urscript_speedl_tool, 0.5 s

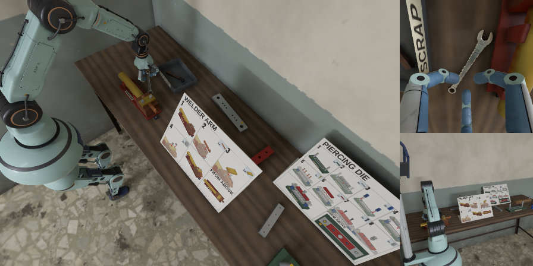R -240 889 830, -1 100 0, -98 -1 -19, 30, tips 0 -23 132, 20 12 133, -20 12 132. Base. Camera 930, 5 88 48, 100 -6 0

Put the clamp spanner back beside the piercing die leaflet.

speedl(in_tool([0.000, 0.001, 0.067, -0.03, 0.00, 0.02]), a=5)
rq_move(202)
set_thumb([0.000, 0.000, 0.000])
set_index([0.000, 0.000, 0.000])
set_middle([0.000, 0.000, 0.000])
set_base([0.000, 0.000, 0.000])
